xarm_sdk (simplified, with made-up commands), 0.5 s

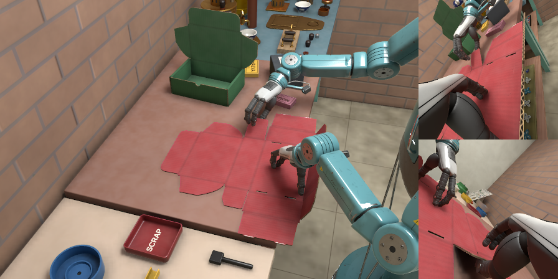R 560 -141 41, 23 44 -87, 38 78 50, 28, tips 15 29 123, 21 69 124, 4 74 124. L 420 52 14, 6 2 -100, -69 72 -3, 96, tips 15 14 122, 21 -107 124, 4 -106 124. Base. Camera 327 898 849, 28 -72 -64, -95 -32 -5
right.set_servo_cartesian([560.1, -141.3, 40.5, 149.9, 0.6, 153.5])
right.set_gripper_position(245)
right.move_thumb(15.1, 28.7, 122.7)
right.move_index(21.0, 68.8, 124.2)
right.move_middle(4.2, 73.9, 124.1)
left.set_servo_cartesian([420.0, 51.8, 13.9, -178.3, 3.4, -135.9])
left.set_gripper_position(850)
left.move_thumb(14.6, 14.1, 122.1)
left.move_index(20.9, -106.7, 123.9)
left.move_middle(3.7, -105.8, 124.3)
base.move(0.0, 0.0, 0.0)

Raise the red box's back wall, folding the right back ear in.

right.set_servo_cartesian([557.1, -124.7, 46.7, 162.0, 0.4, 158.1])
right.set_gripper_position(63)
right.move_thumb(16.4, 40.3, 120.6)
right.move_index(21.0, 58.8, 122.6)
right.move_middle(4.3, 64.0, 123.6)
left.set_servo_cartesian([416.8, 53.8, -0.2, -179.8, 3.0, -136.0])
left.set_gripper_position(792)
left.move_thumb(17.6, 8.7, 124.1)
left.move_index(21.0, -107.1, 124.4)
left.move_middle(4.7, -107.7, 125.8)
base.move(0.0, -0.1, 0.0)
